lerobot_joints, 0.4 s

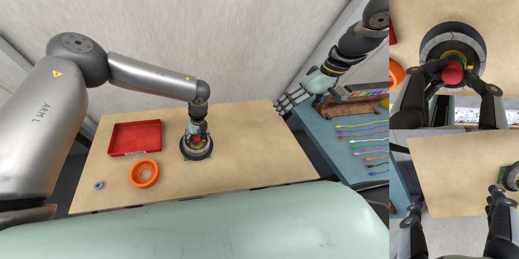R joints -11 130 5 114 -65 31 37, 427 -456 365, 0 0 -100, 0 100 0, 126, tips 0 -75 145, 23 74 147, 0 74 147, -23 74 147. L joints 101 -4 -119 92 -60 11 -85, 462 -69 151, 0 0 -100, 0 -100 0, 37, tips 0 24 144, 23 -19 145, 0 -31 147, -23 -18 145. Torso joints 844. Base. Head -7 56. Camera 126 -13 739, 55 -7 -83, -13 -99 0
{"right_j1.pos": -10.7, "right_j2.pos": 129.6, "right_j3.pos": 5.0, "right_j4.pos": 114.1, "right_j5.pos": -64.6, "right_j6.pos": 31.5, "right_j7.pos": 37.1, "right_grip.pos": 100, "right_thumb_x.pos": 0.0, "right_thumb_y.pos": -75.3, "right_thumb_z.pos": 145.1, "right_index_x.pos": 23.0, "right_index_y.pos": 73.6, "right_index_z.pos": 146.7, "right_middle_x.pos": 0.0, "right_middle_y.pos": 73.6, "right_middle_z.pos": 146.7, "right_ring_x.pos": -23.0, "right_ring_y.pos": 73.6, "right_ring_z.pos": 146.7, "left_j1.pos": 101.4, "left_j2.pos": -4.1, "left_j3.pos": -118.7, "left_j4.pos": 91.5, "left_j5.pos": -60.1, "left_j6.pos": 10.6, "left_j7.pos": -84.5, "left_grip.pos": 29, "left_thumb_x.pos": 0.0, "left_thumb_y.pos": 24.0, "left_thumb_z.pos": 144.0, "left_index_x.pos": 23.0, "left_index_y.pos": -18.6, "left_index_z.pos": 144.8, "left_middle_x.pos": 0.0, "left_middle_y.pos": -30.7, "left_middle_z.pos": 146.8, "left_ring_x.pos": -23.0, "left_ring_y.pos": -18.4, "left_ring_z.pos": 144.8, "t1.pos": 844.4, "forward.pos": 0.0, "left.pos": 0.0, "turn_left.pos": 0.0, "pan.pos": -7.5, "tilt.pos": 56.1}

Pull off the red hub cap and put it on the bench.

{"right_j1.pos": -10.8, "right_j2.pos": 129.6, "right_j3.pos": 4.9, "right_j4.pos": 114.0, "right_j5.pos": -64.6, "right_j6.pos": 31.5, "right_j7.pos": 36.9, "right_grip.pos": 100, "right_thumb_x.pos": 0.0, "right_thumb_y.pos": -75.3, "right_thumb_z.pos": 145.1, "right_index_x.pos": 23.0, "right_index_y.pos": 73.6, "right_index_z.pos": 146.8, "right_middle_x.pos": 0.0, "right_middle_y.pos": 73.6, "right_middle_z.pos": 146.8, "right_ring_x.pos": -23.0, "right_ring_y.pos": 73.6, "right_ring_z.pos": 146.8, "left_j1.pos": 103.3, "left_j2.pos": -3.2, "left_j3.pos": -117.3, "left_j4.pos": 92.9, "left_j5.pos": -61.3, "left_j6.pos": 11.9, "left_j7.pos": -84.1, "left_grip.pos": 18, "left_thumb_x.pos": 0.0, "left_thumb_y.pos": -12.2, "left_thumb_z.pos": 124.5, "left_index_x.pos": 23.0, "left_index_y.pos": -1.7, "left_index_z.pos": 138.7, "left_middle_x.pos": 0.0, "left_middle_y.pos": 0.6, "left_middle_z.pos": 136.7, "left_ring_x.pos": -23.0, "left_ring_y.pos": -2.5, "left_ring_z.pos": 138.7, "t1.pos": 844.4, "forward.pos": 0.0, "left.pos": 0.1, "turn_left.pos": 0.0, "pan.pos": -7.5, "tilt.pos": 56.0}
